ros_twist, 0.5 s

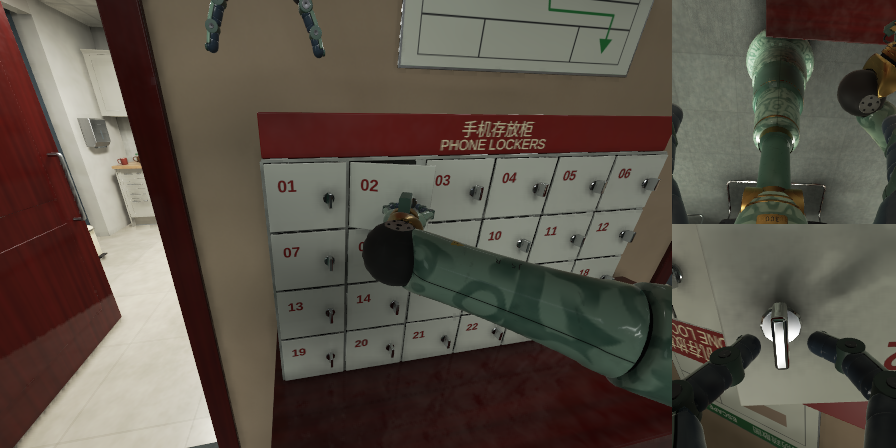R 489 -205 1275, 86 -50 0, 50 86 0, 20, tips 0 -16 96, 0 15 97. L 414 -3 1471, 0 0 -100, 0 -100 0, 83, tips 0 50 96, 0 -49 97. Camera 123 -17 1396, 92 -17 -36, -18 -98 0

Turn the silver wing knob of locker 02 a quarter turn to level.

right_twist: {linear: {x: 0.008, y: -0.005, z: -0.001}, angular: {x: 0.00, y: 0.00, z: 0.00}}
right_gripper: {position: 0.011}
right_thumb: {thumb_x: 0.000, thumb_y: 0.010, thumb_z: 0.000}
right_index: {index_x: 0.000, index_y: -0.010, index_z: 0.000}
left_twist: {linear: {x: -0.001, y: 0.000, z: 0.000}, angular: {x: 0.00, y: 0.00, z: 0.00}}
left_gripper: {position: 0.083}
left_thumb: {thumb_x: 0.000, thumb_y: 0.000, thumb_z: 0.000}
left_index: {index_x: 0.000, index_y: 0.000, index_z: 0.000}
